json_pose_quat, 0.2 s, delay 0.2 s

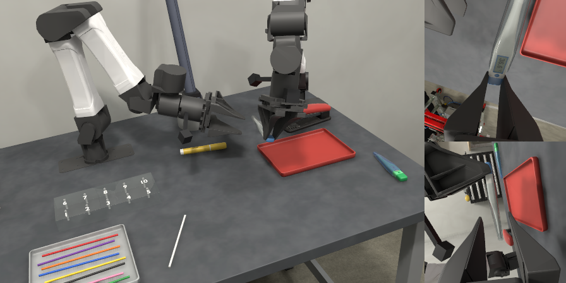R 287 29 117, 40 88 -26, -2 -28 -96, 34. L 358 75 111, 22 -27 -94, 11 96 -26, 18. Camera 1161 -301 599, -84 25 -49, 34 94 -9
{"right": {"position": [0.287, 0.029, 0.117], "rotation": [0.585, -0.785, 0.129, -0.158], "gripper": 0.034}, "left": {"position": [0.358, 0.075, 0.111], "rotation": [0.119, 0.038, 0.983, -0.135], "gripper": 0.018}}

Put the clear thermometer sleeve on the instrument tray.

{"right": {"position": [0.288, -0.017, 0.122]}, "left": {"position": [0.351, 0.099, 0.110], "rotation": [0.124, 0.149, 0.974, -0.114], "gripper": 0.008}}
